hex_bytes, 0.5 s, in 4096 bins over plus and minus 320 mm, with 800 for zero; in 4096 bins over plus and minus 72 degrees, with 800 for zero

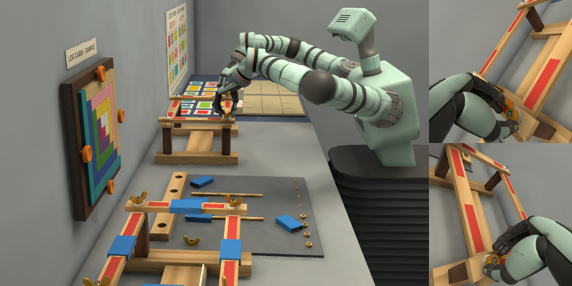R 54 444 1858, 0 100 1, -83 1 -56, 22, tips 12 22 105, 18 56 105, 3 57 105. L 38 443 1560, 1 100 0, 94 -1 -33, 22, tips 13 -22 104, 18 -57 105, 4 -56 105. Base. Camera 625, 0 33 94, 100 0 0

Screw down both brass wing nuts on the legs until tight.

7F48177FF800813E11C168018088018008008008008008008017EF7FA8307CBDFABFA8008008007FF808802800800800800800800
